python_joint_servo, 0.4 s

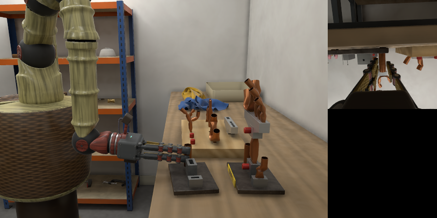R joints 39 39 42 103 134 86 -3, 605 -203 57, 98 13 -12, -13 99 0, 27. Torso joints 260. Camera 691 -920 345, -18 96 -22, 98 18 -2
arm.servo_j([0.676, 0.680, 0.735, 1.793, 2.337, 1.497, -0.053])
arm.gripper.move(0.027)
torso.move(0.260)

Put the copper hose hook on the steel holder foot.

arm.servo_j([0.839, 0.661, 0.732, 1.792, 1.935, 1.493, -0.094])
arm.gripper.move(0.034)
